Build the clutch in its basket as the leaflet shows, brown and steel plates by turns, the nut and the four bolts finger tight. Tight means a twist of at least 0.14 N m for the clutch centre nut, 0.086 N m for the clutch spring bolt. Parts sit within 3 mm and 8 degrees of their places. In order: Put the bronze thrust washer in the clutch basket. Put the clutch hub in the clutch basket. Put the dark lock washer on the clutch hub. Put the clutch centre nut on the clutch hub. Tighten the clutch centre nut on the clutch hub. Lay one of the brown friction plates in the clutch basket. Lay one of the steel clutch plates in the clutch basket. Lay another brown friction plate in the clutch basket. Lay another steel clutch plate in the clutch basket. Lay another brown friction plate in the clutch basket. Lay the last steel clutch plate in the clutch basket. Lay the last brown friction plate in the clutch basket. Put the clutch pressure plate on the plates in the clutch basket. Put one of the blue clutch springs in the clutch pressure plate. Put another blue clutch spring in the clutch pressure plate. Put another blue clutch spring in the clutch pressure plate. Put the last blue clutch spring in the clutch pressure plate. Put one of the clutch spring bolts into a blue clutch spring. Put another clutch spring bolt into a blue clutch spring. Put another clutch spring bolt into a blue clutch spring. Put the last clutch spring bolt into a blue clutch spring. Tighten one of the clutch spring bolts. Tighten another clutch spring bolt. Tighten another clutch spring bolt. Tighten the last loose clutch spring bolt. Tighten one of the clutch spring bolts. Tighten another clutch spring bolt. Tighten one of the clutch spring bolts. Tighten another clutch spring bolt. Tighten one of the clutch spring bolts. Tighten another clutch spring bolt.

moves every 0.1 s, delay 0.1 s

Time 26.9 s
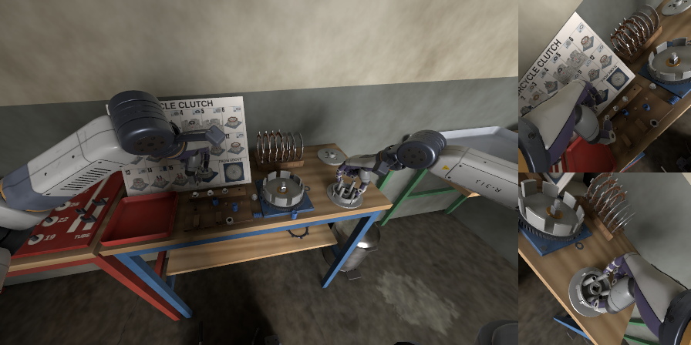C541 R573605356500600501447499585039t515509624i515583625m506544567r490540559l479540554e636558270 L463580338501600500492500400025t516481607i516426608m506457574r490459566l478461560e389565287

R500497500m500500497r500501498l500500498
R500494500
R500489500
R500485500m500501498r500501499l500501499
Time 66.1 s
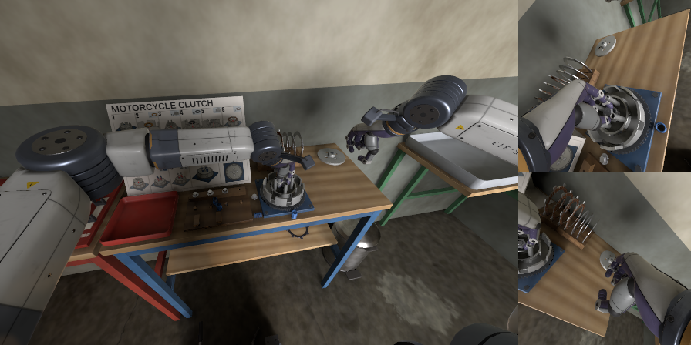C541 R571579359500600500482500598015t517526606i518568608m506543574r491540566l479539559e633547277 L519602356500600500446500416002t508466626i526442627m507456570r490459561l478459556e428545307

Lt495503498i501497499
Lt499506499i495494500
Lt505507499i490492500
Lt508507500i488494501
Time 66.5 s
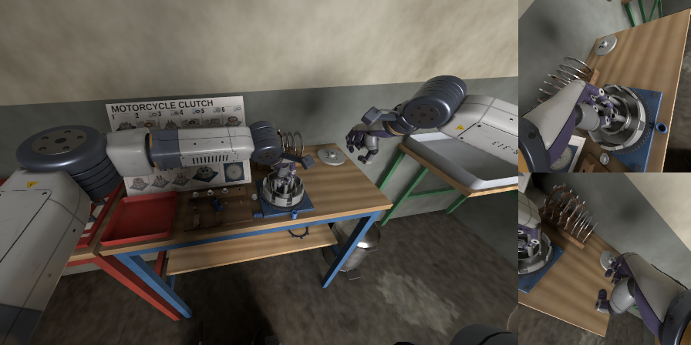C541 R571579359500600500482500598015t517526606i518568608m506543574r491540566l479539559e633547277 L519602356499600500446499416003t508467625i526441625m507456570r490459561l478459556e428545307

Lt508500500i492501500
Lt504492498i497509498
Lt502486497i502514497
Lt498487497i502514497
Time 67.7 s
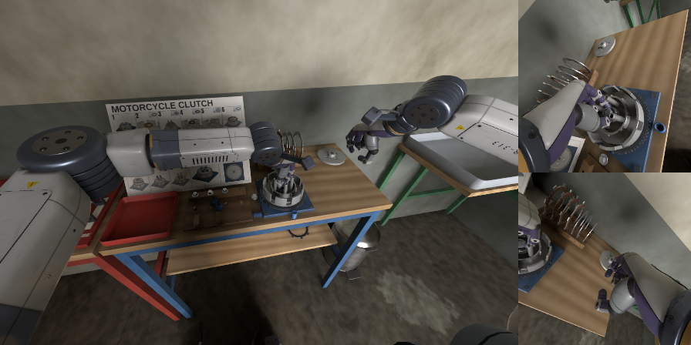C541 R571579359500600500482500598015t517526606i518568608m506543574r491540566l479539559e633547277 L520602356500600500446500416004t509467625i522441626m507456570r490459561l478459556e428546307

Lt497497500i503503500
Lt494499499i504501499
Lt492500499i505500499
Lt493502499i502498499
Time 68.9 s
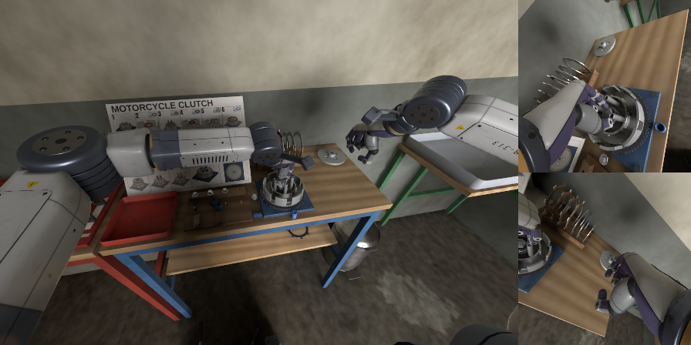C541 R571579359500600500482500598015t517526606i518568608m506543574r491540566l479539559e633547277 L520602356499600500446500416008t517470624i516438626m507456570r490459561l478459556e428546307

Lt497487497
Li503513496
Lt498486497i504514496
Lt498485497
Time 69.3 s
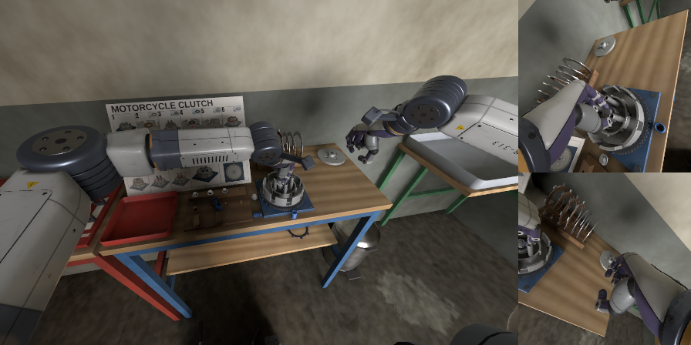C541 R571579359500600500482500598015t517526606i518568608m506543574r491540566l479539559e633547277 L520602356500600500446500416007t513469625i517439626m507456570r490459561l478459556e428546307

Lt499485497i503514496
Lt500485497i501514496
Lt502485497
Li499514495
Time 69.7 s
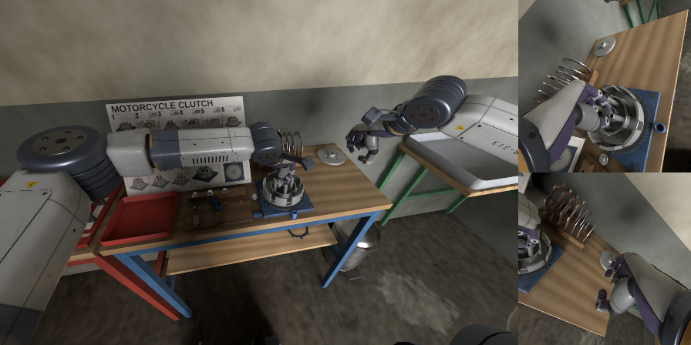C541 R571579359500600500482500598015t517526606i518568608m506543574r491540566l479539559e633547277 L519602356500600500446500416002t507466625i524442626m507456570r490459561l478459556e428545307

Lt496498499i504502499
Lt493500499i505500499
Lt493501499i504499499
Lt495504499i499496500
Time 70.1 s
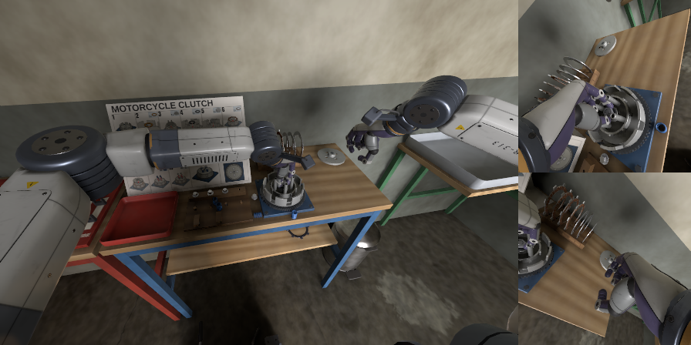C541 R571579359500600500482500598015t517526606i518568608m506543574r491540566l479539559e633547277 L519602356499600500446499416002t509466625i527443626m507456570r490459561l478459556e428545307

Lt501506499i494493500
Lt506507499i489492500
Lt509505500i490496500
Lt507498499i494502499
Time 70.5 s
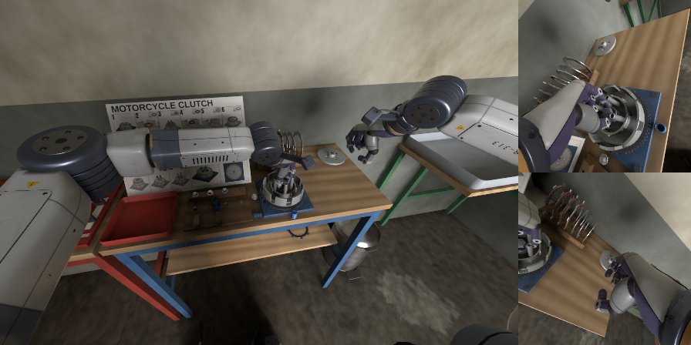C541 R571579359500600500482500598015t517526606i518568608m506543574r491540566l479539559e633547277 L519602356499600500446499416009t510470624i522437626m507456570r490459561l478459556e428545307

Lt503491498i498510498
Lt501486497i501514497
Lt498487497i502514497
Lt498487497
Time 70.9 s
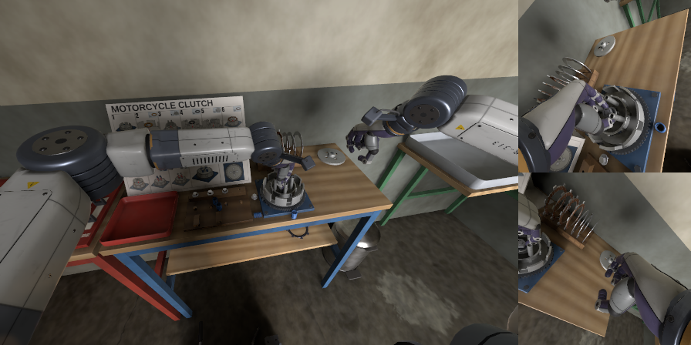C541 R571579359500600500482500598015t517526606i518568608m506543574r491540566l479539559e633547277 L520602356499600500446500416008t516470624i516438626m507456570r490459561l478459556e428546307

Lt497487497i503514496
Lt497486497i503514496
Lt497485497i504514496
Lt497484497i503514496
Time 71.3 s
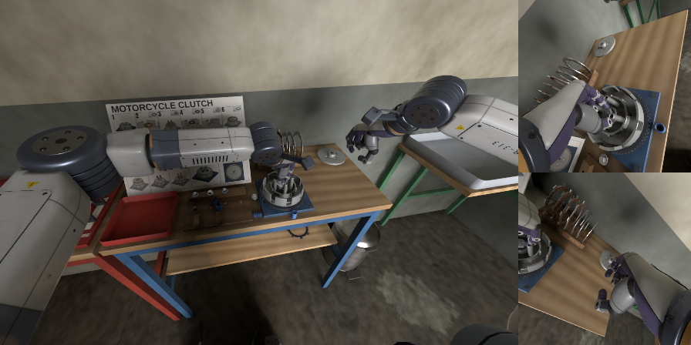C541 R571579359500600500482500598015t517526606i518568608m506543574r491540566l479539559e633547277 L520602356500600500446500416008t514470625i518439626m507456570r490459561l478459556e428546307

Lt498483497i503515496
hold
Lt500484497i499514496
Lt494495499i502503499
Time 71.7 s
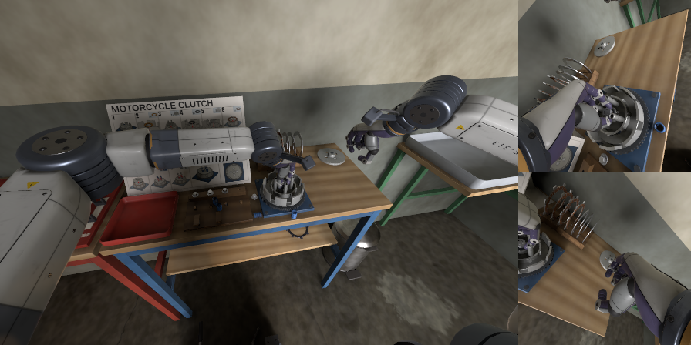C541 R571579359500600500482500598015t517526606i518568608m506543574r491540566l479539559e633547277 L519602356500600500446500416004t509467626i525441627m507456570r490459561l478459556e428545307

Lt492498499i504501499
Lt492500499i505500499
Lt494502498i502498499
Lt498505499i496495500
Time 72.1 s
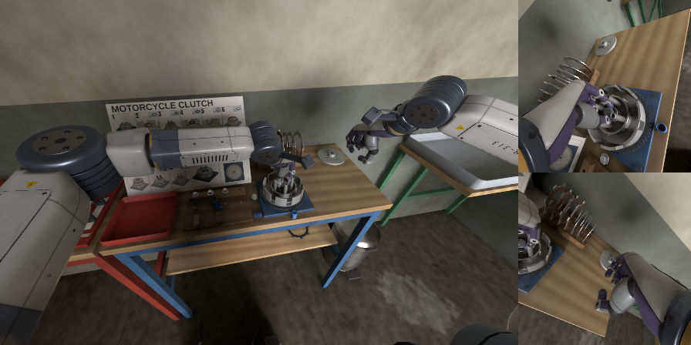C541 R571579359500600500482500598015t517526606i518568608m506543574r491540566l479539559e633547277 L519602356499600500447499415003t510466626i528442626m507456570r490459561l478459556e428545307

Lt503507498i490493500
Lt508506499i488494500
Lt508501499i491499499
Lt505494499i497507499
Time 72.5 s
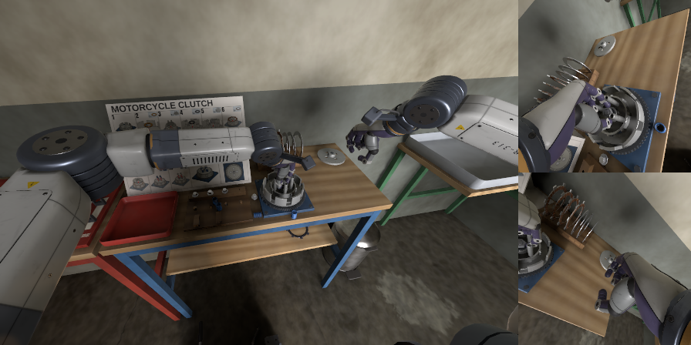C541 R571579359500600500482500598015t517526606i518568608m506543574r491540566l479539559e633547277 L519602356499600500446500416012t514472624i517435626m507456570r490459561l478459556e428545307

Lt502487498i501513498
Lt501486497i502514497
Lt498487497i502514496
hold
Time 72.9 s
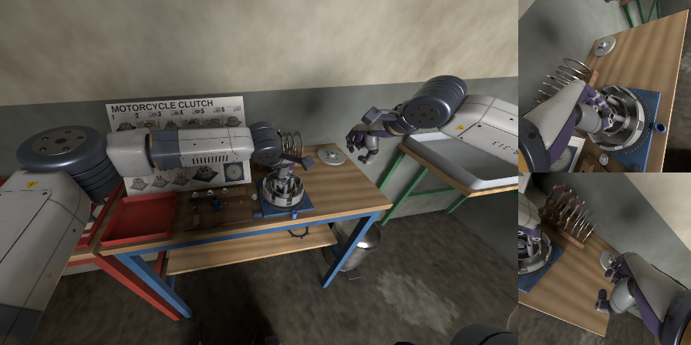C541 R571579359500600500482500598015t517526606i518568608m506543574r491540566l479539559e633547277 L519602356499600500446500416008t516470625i516438626m507456570r490459561l478459556e428546307

Lt497487497i503514496
Lt497486497i504514496
Lt498485497i505514496
Lt498485497i504514496
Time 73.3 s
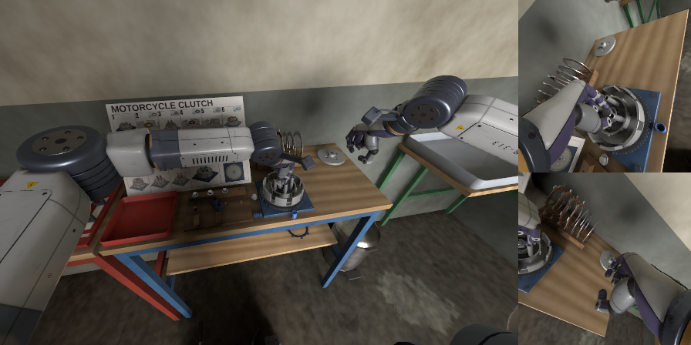C541 R571579359500600500482500598015t517526606i518568608m506543574r491540566l479539559e633547277 L519602356500600500446500416006t513469625i518439626m507456570r490459561l478459556e428546307

Lt499484497i502514496
Li500514496
Li498514496
Lt495498499i504502499
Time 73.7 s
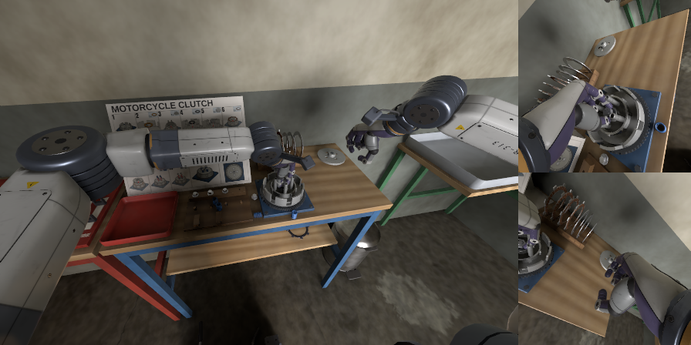C541 R571579359500600500482500598015t517526606i518568608m506543574r491540566l479539559e633547277 L519602356499600500446500416002t508466625i525442626m507456570r490459561l478459556e428545307

Lt492500499i505500499
Lt493501499i503498499
Lt496504499i498495500
Lt501507499i492493500
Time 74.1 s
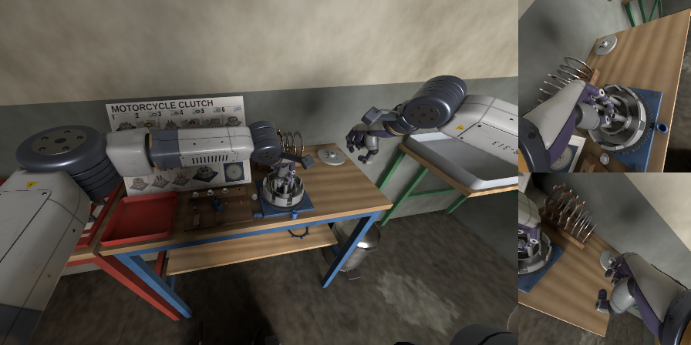C541 R571579359500600500482500598015t517526606i518568608m506543574r491540566l479539559e633547277 L519602356499600500447499415002t510466626i528442626m507456570r490459561l478459556e428545306

Lt507507499i489493500
Lt509504500i490497500
Lt507496499i495504499
Lt503489498i499511498
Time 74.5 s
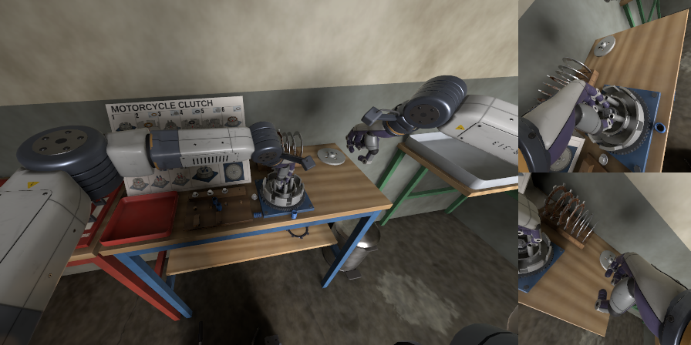C541 R571579359500600500482500598015t517526606i518568608m506543574r491540566l479539559e633547277 L520602356499600500446500416012t514472625i517435626m507456570r490459561l478459556e428545307

Lt501486497i501514497
Lt498488497i502513497
Lt497488497
Li504513496
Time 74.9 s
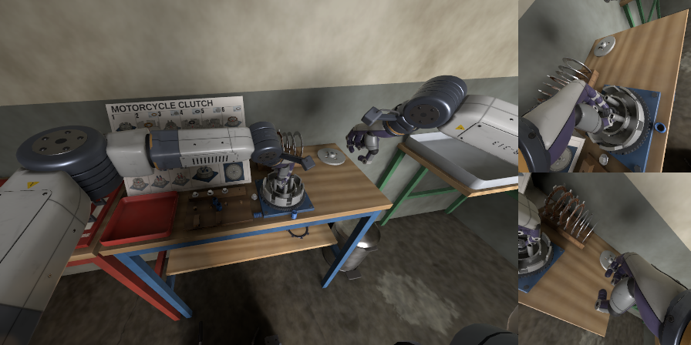C541 R571579359500600500482500598015t517526606i518568608m506543574r491540566l479539559e633547277 L520602356500600500446500416007t516469624i515439626m507456570r490459561l478459556e428546307

Lt497487497
Lt498486497i504513496
Lt498485497i503514496
Lt499485497
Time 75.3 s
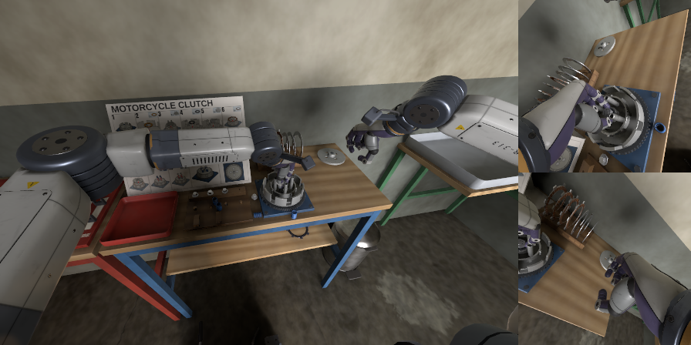C541 R571579359500600500482500598015t517526606i518568608m506543574r491540566l479539559e633547277 L520602356500600500446500416005t511468625i520440626m507456570r490459561l478459556e428546307

Lt501485497i501514496
hold
Lt496497500i503502500
Lt493499500i504500500
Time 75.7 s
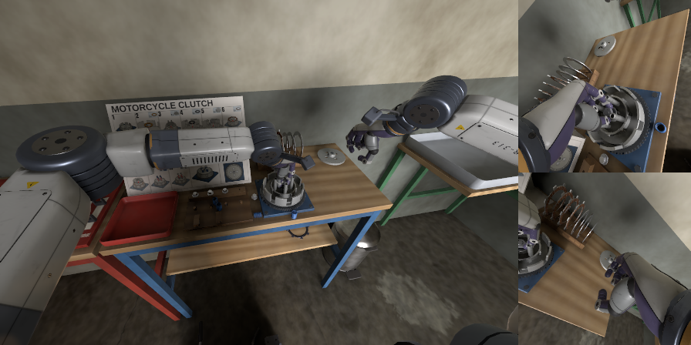C541 R571579359500600500482500598015t517526606i518568608m506543574r491540566l479539559e633547277 L519602356500600500446500416002t508466625i526443626m507456570r490459561l478459556e428545307

Lt492500499i504499499
Lt495503498i501497499
Lt499506498i495494499
Lt504507498i489492500
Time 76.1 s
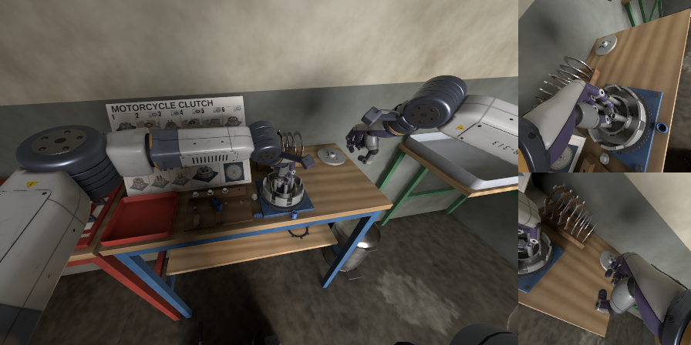C541 R571579359500600500482500598015t517526606i518568608m506543574r491540566l479539559e633547277 L519602356499600500447499415002t509466626i528442625m507456570r490459561l478459556e428545306

Lt508507500i488493501
Lt508500500i492501500
Lt505492499i498509499
Lt502486497i502514497
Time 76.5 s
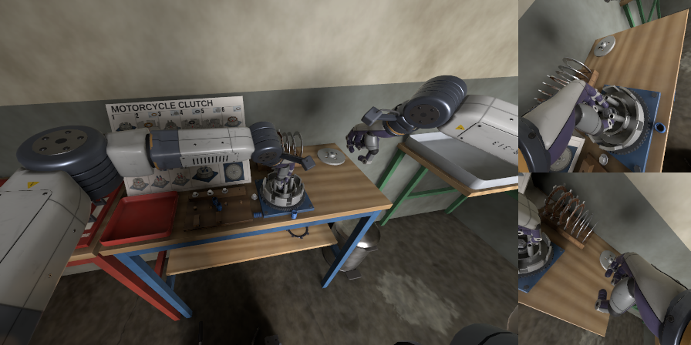C541 R571579359500600500482500598015t517526606i518568608m506543574r491540566l479539559e633547277 L520602356499600500446500416013t515473625i516435626m507456570r490459561l478459556e428546307

Lt498486497i502514497
hold
Lt497487497i502513496
Lt498487497i504513496
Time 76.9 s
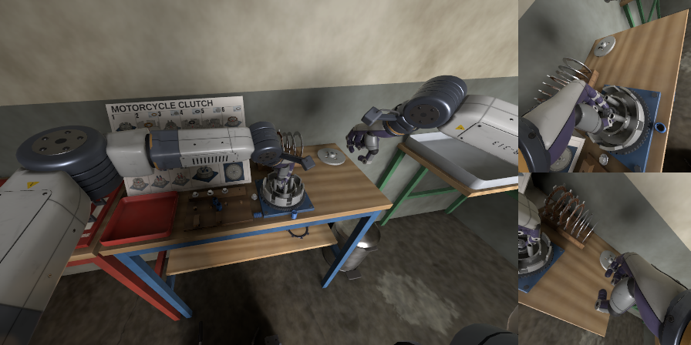C541 R571579359500600500482500598015t517526606i518568608m506543574r491540566l479539559e633547277 L520602356500600500446500416007t515469625i516439626m507456570r490459561l478459556e428546307

Lt498486497i504514496
Lt499485497i504514496
Lt499485497i502514496
Lt500485497i501514495
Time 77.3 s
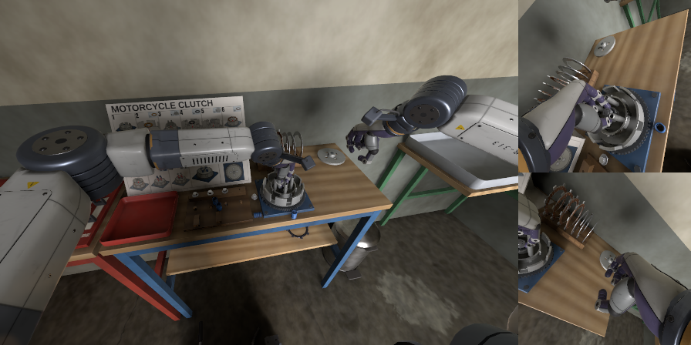C541 R571579359500600500482500598015t517526606i518568608m506543574r491540566l479539559e633547277 L520602356500600500446500416004t509467625i522441626m507456570r490459561l478459556e428546307

Lt502485497i500514495
Lt497497500i503503500
Lt495499500i505501500
Lt492500499i504499499
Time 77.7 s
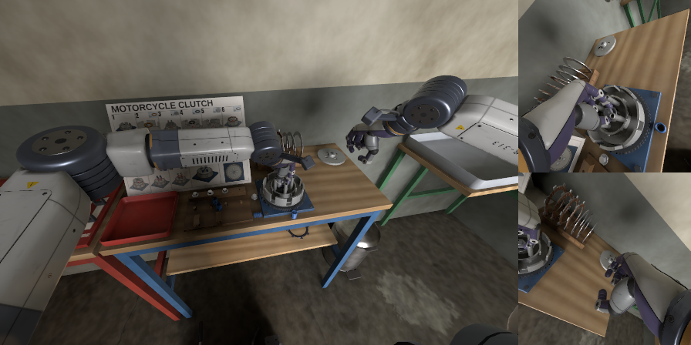C541 R571579359500600500482500598015t517526606i518568608m506543574r491540566l479539559e633547277 L519602356499600500446500416002t508466625i526442626m507456570r490459561l478459556e428545307

Lt493502499i502498499
Lt497505498i497495499
Lt503507498i492493500
Lt507507499i488493500
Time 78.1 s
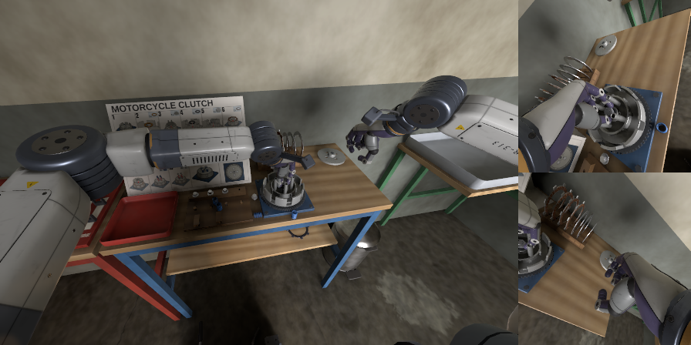C541 R571579359500600500482500598015t517526606i518568608m506543574r491540566l479539559e633547277 L519602356499600500447499415003t509466625i527442625m507456570r490459561l478459556e428545307

Lt508503500i490498500
Lt505495499i495505499
Lt502488498i500512498
Lt501485497i502515497
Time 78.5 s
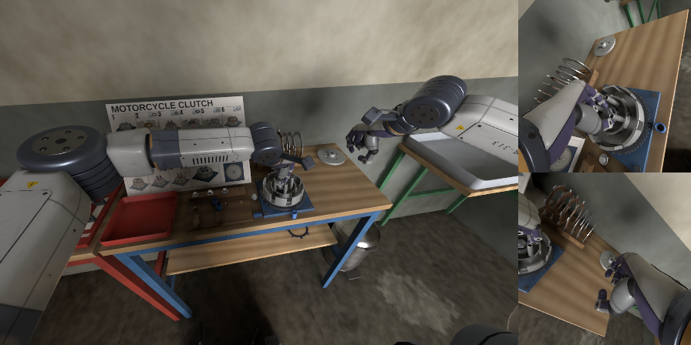C541 R571579359500600500482500598015t517526606i518568608m506543574r491540566l479539559e633547277 L519602356499600500446500416011t516472624i515436625m507456570r490459561l478459556e428545307

Lt498487497
Lt498487497i503514496
Lt498486497i504514496
Lt498486497i504514496
